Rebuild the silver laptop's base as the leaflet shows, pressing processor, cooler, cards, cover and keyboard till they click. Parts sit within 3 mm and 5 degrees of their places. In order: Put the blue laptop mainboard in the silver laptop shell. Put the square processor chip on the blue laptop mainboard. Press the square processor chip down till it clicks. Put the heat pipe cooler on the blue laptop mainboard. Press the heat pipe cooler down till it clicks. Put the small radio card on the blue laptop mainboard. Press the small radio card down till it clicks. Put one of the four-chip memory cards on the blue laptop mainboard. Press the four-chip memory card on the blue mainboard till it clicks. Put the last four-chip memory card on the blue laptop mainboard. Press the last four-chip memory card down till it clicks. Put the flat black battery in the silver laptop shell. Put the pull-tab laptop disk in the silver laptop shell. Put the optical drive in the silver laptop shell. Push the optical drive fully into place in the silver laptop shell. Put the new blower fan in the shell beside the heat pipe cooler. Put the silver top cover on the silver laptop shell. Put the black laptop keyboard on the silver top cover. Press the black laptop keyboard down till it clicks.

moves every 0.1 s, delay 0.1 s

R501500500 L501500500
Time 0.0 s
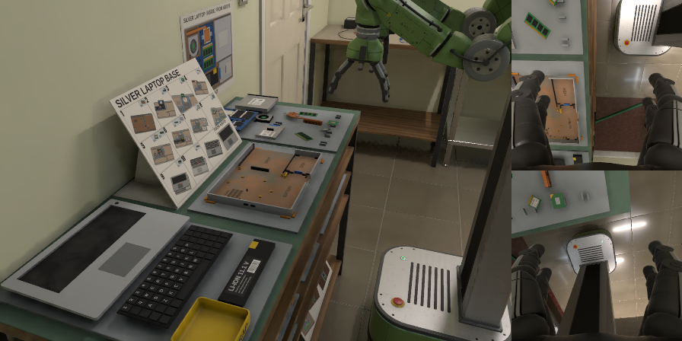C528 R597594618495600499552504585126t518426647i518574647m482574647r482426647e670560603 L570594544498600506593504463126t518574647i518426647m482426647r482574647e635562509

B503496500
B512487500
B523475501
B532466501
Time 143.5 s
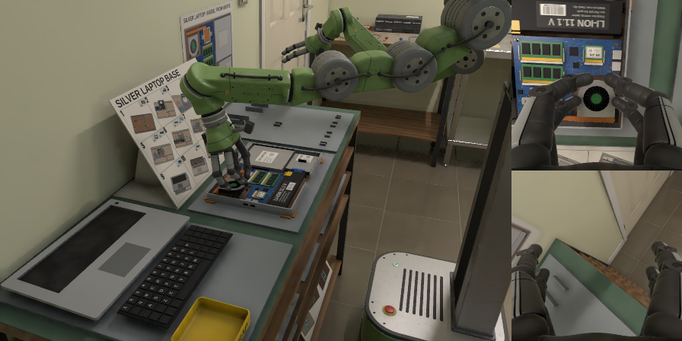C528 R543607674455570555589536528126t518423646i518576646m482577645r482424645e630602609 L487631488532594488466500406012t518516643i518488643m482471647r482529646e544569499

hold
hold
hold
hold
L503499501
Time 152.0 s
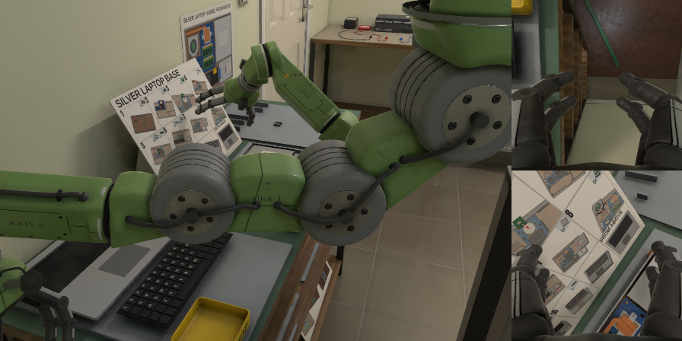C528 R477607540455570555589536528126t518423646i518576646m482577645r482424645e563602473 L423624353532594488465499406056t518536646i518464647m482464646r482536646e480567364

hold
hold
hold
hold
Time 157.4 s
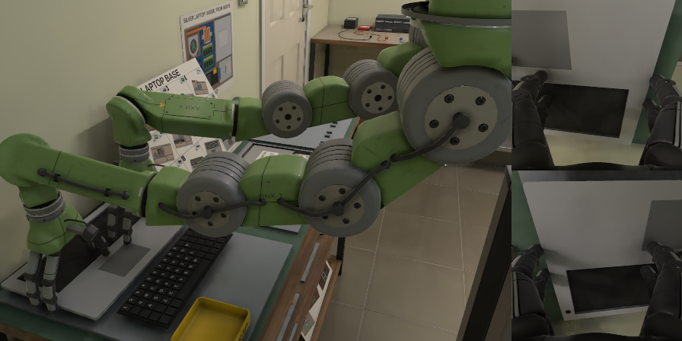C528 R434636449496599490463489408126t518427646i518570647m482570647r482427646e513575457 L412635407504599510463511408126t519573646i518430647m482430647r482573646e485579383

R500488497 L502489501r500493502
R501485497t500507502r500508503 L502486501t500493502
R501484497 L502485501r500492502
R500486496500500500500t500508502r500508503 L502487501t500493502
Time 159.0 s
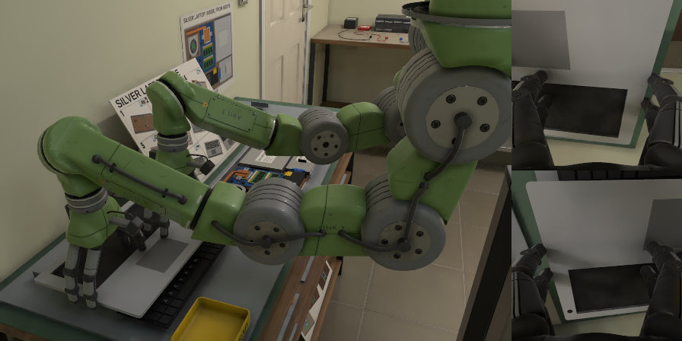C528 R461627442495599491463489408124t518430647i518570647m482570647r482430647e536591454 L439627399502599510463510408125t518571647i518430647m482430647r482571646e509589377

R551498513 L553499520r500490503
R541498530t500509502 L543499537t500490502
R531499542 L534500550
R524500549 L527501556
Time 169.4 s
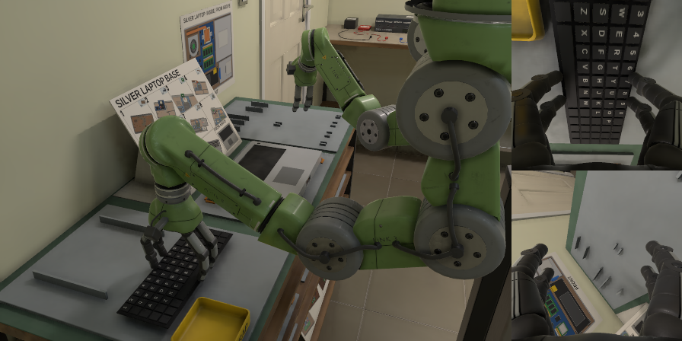C528 R531606591489570570511571431124t518430647i518570647m482570647r482430647e572598487 L462635414500600500406500534081t519547647i518450647m482450647r482549647e527598381

Lt500494500i500511500m500511500r500490500
Lt500493500i500511500m500511500r500489500
Lt500493500i500513500m500513500r500488500
L501500498t500492500i500514500m500514500r500486500
L501496498t500491499i500516499m500516499r500484499
L500490499t500489499i500517499m500517499r500482499
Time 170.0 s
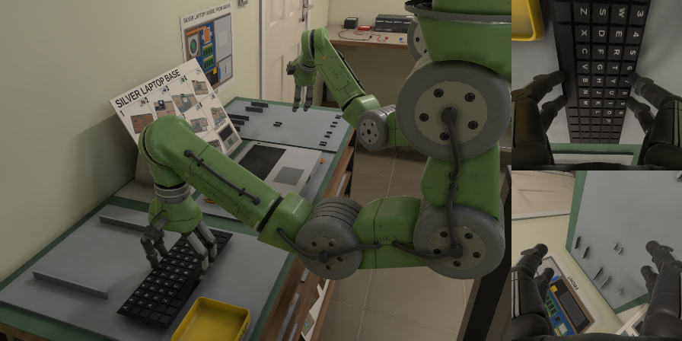C528 R531607591489570570511571430124t518430647i518570647m482570647r482430647e572598487 L462635414500600500406500534079t519547647i518452647m482452647r482549647e527597381

L500486499t500488499i500518499m500519499r500481499
L501489499t500487499i500520499m500520499r500479499
Lt500486498i500522498m500522498r500478498
Lt500485499i500523498m500523498r500476498
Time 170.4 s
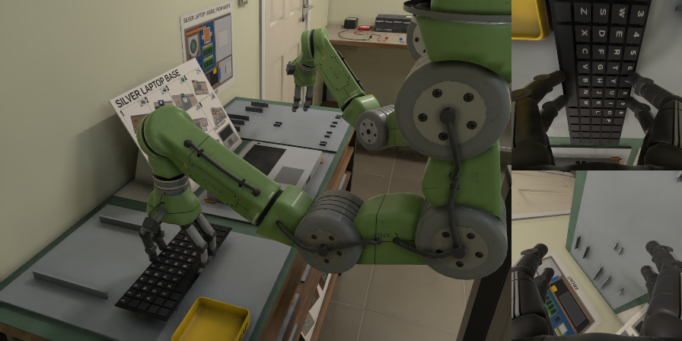C528 R531606591489570570511571431124t518430647i518570647m482570647r482430647e573598487 L462631414500600500406500534079t519547647i518452647m482452647r482549647e526594381

Lt500484498i500525497m500525497r500475497
Lt500483498i500526497m500526497r500473497
Lt500482498i500528497m500528497r500472497
Lt500480498i500529496m500529496r500470496
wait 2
L505496512
L510491526
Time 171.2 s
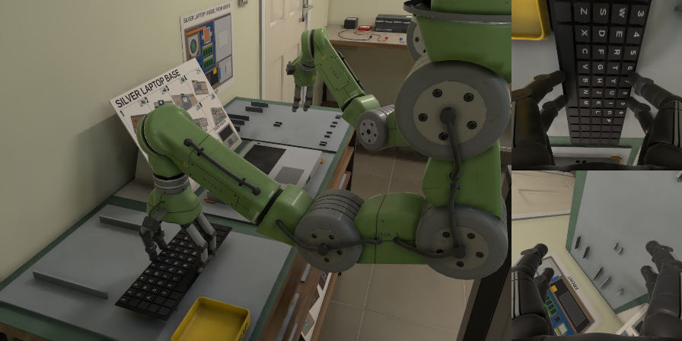C528 R531607591489570570511571431124t518430647i518570647m482570647r482430647e572598487 L462631414500600500406500534079t519546647i518452647m482452647r482549647e526594382

L514488539
L517488547
L519490551
L519492551
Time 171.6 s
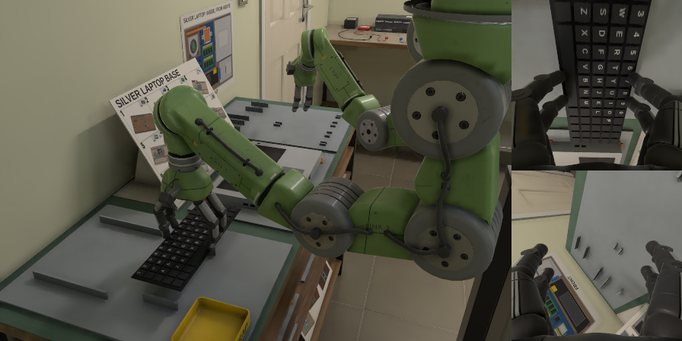C528 R531607591489570570511571431124t518430647i518570647m482570647r482430647e572598487 L468626432500600499406500534079t519546647i518452647m482452647r482549647e525590390

L519494551
L519495552501501500500
L519497552
L520498552
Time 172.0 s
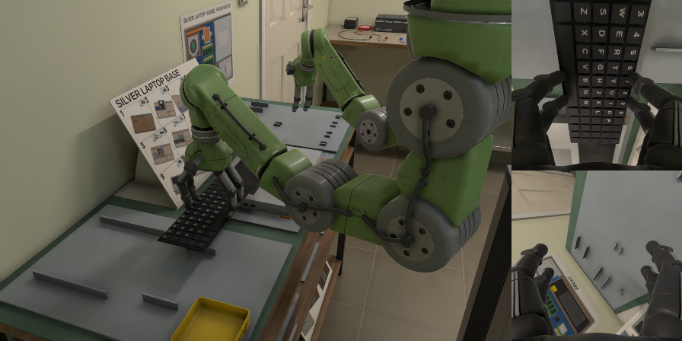C528 R531607591489570570511571431124t518430647i518570647m482570647r482430647e572598487 L476624455500600499406500535079t519546647i518452647m482452647r482549647e523588402

L520499552
L519499552
L519501551
L519502551
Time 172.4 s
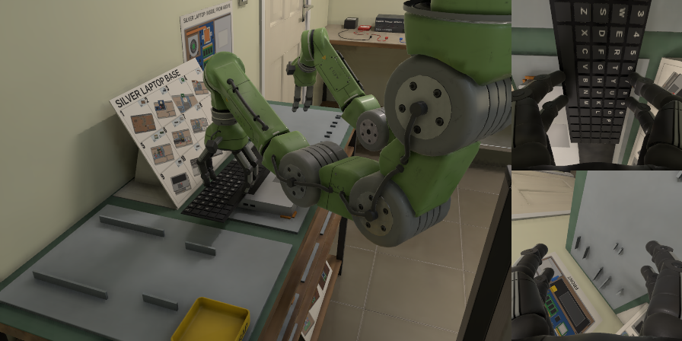C528 R531607591489570570511571431124t518430647i518570647m482570647r482430647e573598487 L483624478500600499406500535079t519546647i518452647m482452647r482549647e522587418

L519504551
L519505551t500509500i500501499m500501499r500490499
L518508550i500498499r500485499
L517509547t500513501r500483499
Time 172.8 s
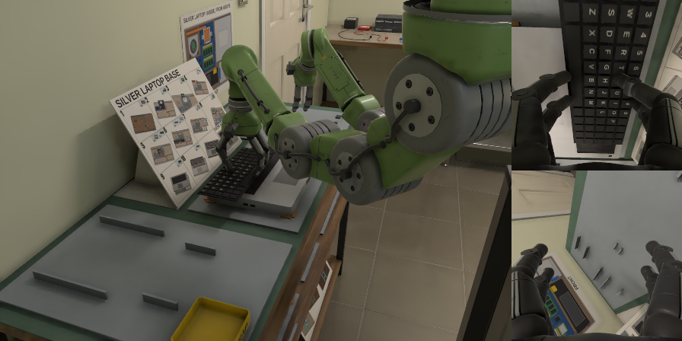C528 R531607591489570570511571431124t518430647i518570647m482570647r482430647e573598487 L491626500500600498406501535061t519534646i518458647m482457647r482554647e523579433

L514508537r500483499
L510506525r500484499
L506503511i500505500m500506500r500483499
Li500506500m500507500r500483499e500476507
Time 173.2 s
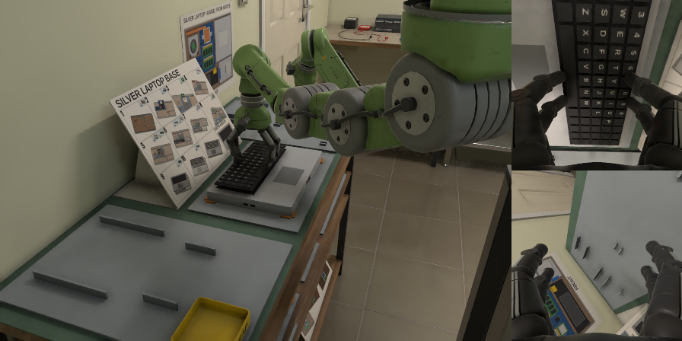C528 R531607592489570570511571430124t518430647i518570647m482570647r482430647e573598487 L497630515500600498406501535075t519542646i518452646m482451646r482549646e524567442

Li500508500m500509500r500482499e500481504
L500499496i500509500m500510500r500481499
Li500510500m500511500r500480499e500479505
L501499496500500500500i500511500m500512500r500479499
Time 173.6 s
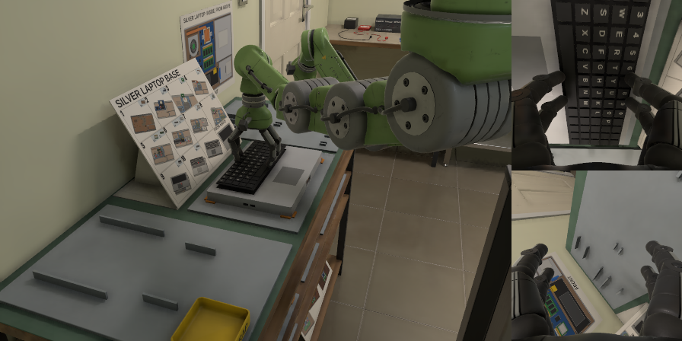C528 R531607591489570570511571431124t518430647i518570647m482570647r482430647e573598487 L497630516500600500406500535075t519542646i518452646m482451646r482548646e524568442

Li500512500m500514500r500478498
Li500513500m500514500r500476498
L501499495i500514500m500515500r500475498
Lm500516499r500474497
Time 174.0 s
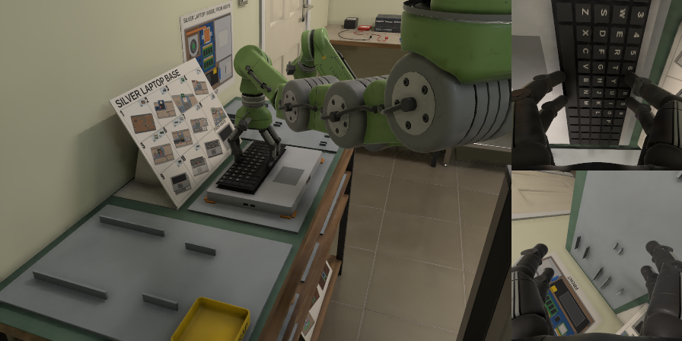C528 R531607591489570570511571430124t518430647i518570647m482570647r482430647e573598487 L496630516500600500406500535074t519542646i518452647m482452647r482549646e524567442

L502502494i500515499m500517499r500473497
L502506494500499500500i500515499m500517499r500471497
L502508494i500516498m500518498r500470496
L501506495i500517498m500519498r500469496
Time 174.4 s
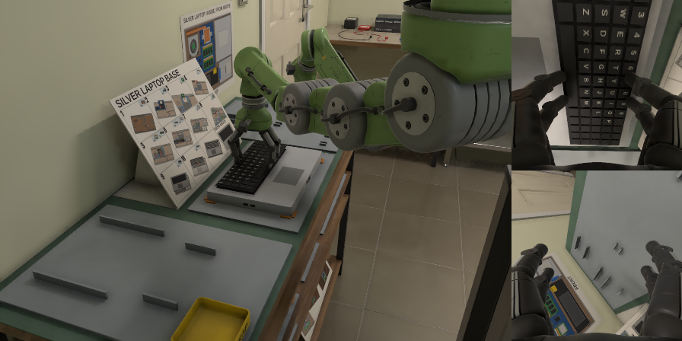C528 R531607591489570570511571430124t518430647i518570647m482570647r482430647e573598487 L496632515500600500406500534074t519542646i518453647m482453647r482549647e524568442

L502503495i500518498m500520498r500468495
Lr500466495
Li500519498m500521497
Li500520498m500522497r500464494
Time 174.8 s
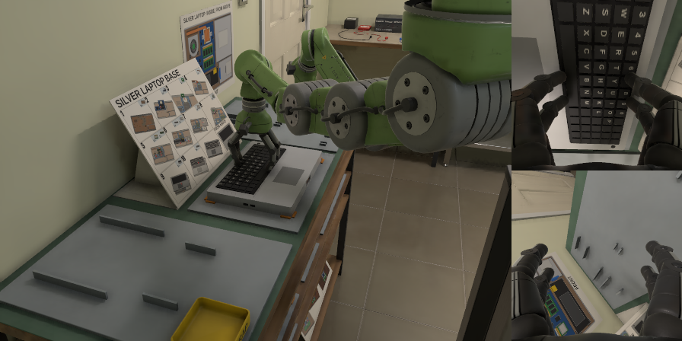C528 R531607591489570570511571431124t518430647i518570647m482570647r482430647e573598487 L496633515499600500406499534073t519542646i518453647m482453647r482550647e524569442

Lm500523497r500463494
L502501495i500521498r500461493
L502500496i500522498m500524497r500460493
Lm500525496r500459492
L501500496i500523497m500526496r500458491
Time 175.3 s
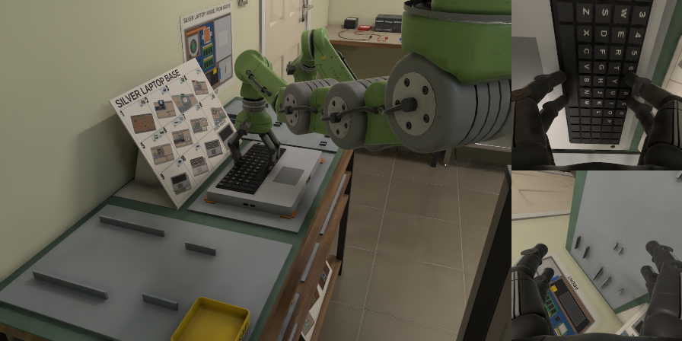C528 R531607591489570570511571431124t518430647i518570647m482570647r482430647e572598487 L496633515499600500406500534073t519542646i518453647m482453647r482550647e524568442

L500501495i500524497r500457491
L500501493m500527495r500456491
Li500525497m500528495
L502501493i500526497m500529495r500455490
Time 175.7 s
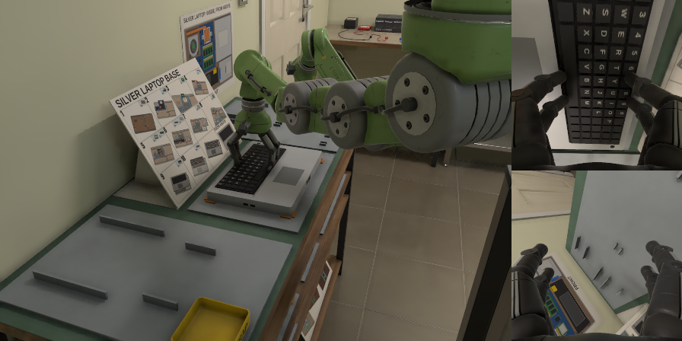C528 R531607591489570570511571430124t518430647i518570647m482570647r482430647e573598487 L496633515499600500406500534073t519542646i518454646m482453647r482550647e524569442

L503501493r500454490
L504501494i500527496m500530494
L504501495
L504501496i500527496m500530494
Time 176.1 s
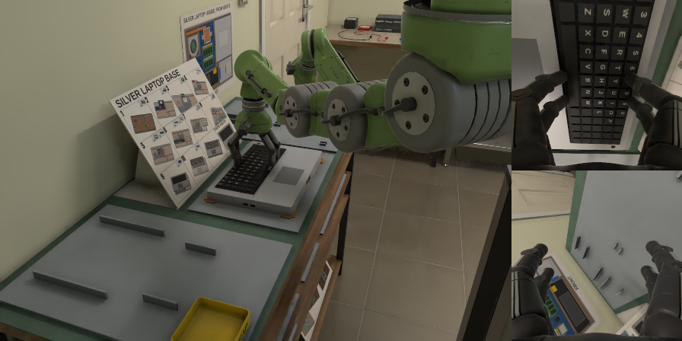C528 R531607591489570570511571431124t518430647i518570647m482570647r482430647e573598487 L496633515499600500406499534072t519542646i518455646m482455647r482552647e525570441

L503501497
L502502497m500530494
L501502496i500527496
L501502494m500531494
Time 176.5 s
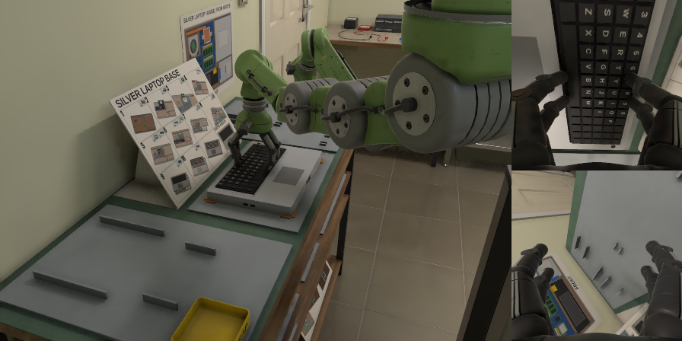C528 R531606591489570570511571431124t518430647i518570647m482570647r482430647e572598487 L497633515499600500406499534072t519543646i518455646m482455647r482552647e525568442

Li500528496
Lm500532493
hold
Li500529496
Lm500532493
L501499494m500533493
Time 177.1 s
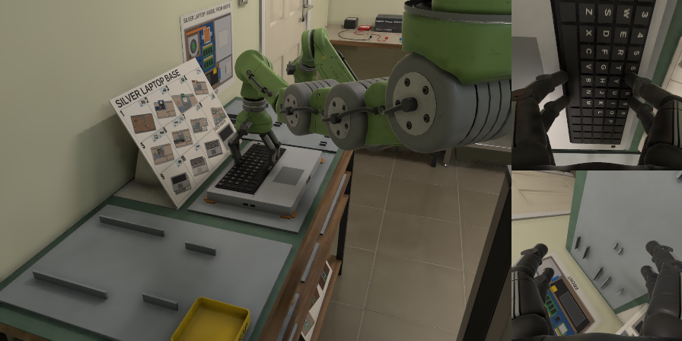C528 R531606591489570570511571431124t518430647i518570647m482570647r482430647e573598487 L497633515499600500406499534071t519543646i518456647m482455647r482552647e525569442

L502497494i500529495
L503497494
L504497495m500532492
L504499495
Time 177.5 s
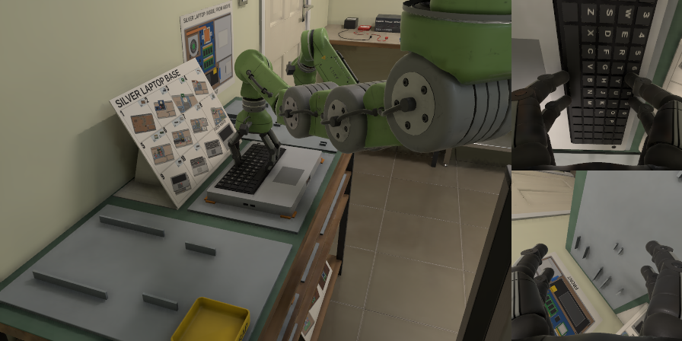C528 R531607591489570570511571430124t518430647i518570647m482570647r482430647e573598487 L497632514500600499406500534069t519543646i518458647m482457647r482554647e525570441

L503501496
L502502496
L502502496
Li500526495
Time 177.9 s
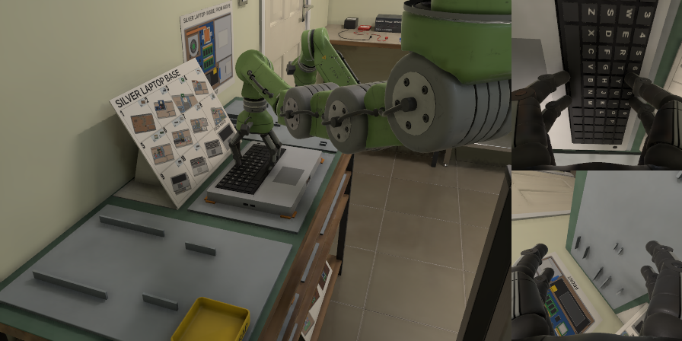C528 R531607591489570570511571431124t518430647i518570647m482570647r482430647e573598487 L497633514500600499406500534069t519543646i518458647m482458647r482554647e525570441

hold
L501502496
Lm500530493
Li500525495
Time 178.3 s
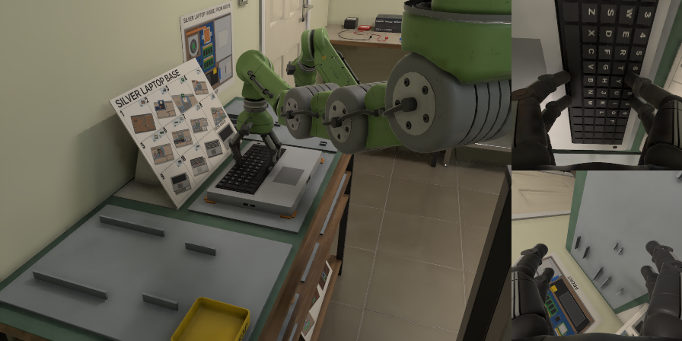C528 R531606591489570570511571431124t518430647i518570647m482570647r482430647e573598487 L497633514499600500406499534069t519543646i518458647m482458647r482554647e525570441

hold
L501500495
L502499495t500504500i500521497m500527494r500453492
L501498496t500510500i500514499m500520497r500457494
Lt500514500i500507501m500513499r500462497
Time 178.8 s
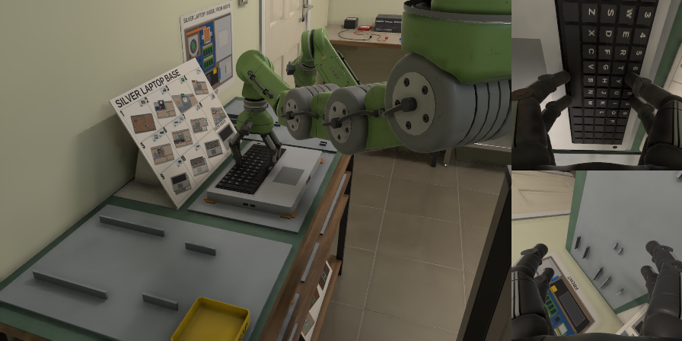C528 R531607592489570570511571430124t518430647i518570647m482570647r482430647e573598487 L497633514500600499406500534071t519544646i518458647m482458647r482554647e525570441

L501497496t500511500i500504501m500511500
Li500502501m500509500r500464497
L500498496i500501501m500509500r500468497
L499498497i500501500m500508500r500471496
